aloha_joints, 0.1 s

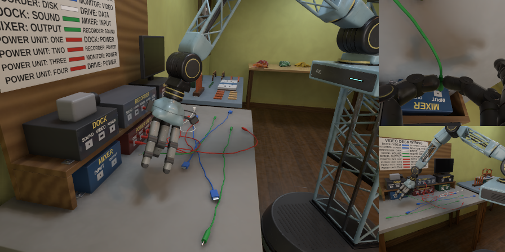R joints -3 57 16 89 -24 13 -65, 873 234 86, 35 20 -91, -14 98 16, 4, tips 0 -16 158, 30 97 175, 0 11 161, -30 96 175. Torso joints 582. Camera 847 884 421, -12 -93 -35, -99 12 2
[-0.050, 0.990, 0.286, 1.560, -0.425, 0.230, -1.127, 0.03, 0.000, -0.016, 0.158, 0.030, 0.097, 0.175, 0.000, 0.011, 0.161, -0.030, 0.096, 0.175, 0.582]

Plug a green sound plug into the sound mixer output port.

[-0.157, 1.004, 0.150, 1.542, -0.361, 0.196, -0.969, 0.00, 0.000, 0.002, 0.145, 0.030, 0.096, 0.175, 0.000, -0.019, 0.138, -0.030, 0.096, 0.176, 0.582]
